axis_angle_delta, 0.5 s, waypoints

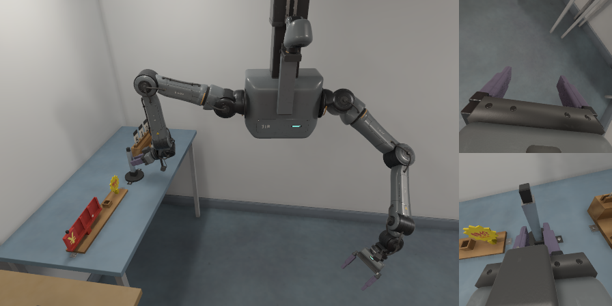R -16 -727 884, -12 -90 -42, -99 13 0, 32. L 477 281 640, 28 -65 -71, -81 -56 19, 94. Base. Camera 1242 -191 1718, -85 -3 -53, -3 100 -2

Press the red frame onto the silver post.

right position: 3.2 1.5 5.2; rotation: 0.50 -0.70 -0.50 11.1; gripper: 3.8
left position: 0.0 0.0 0.0
base: 0.0 0.0 0.0
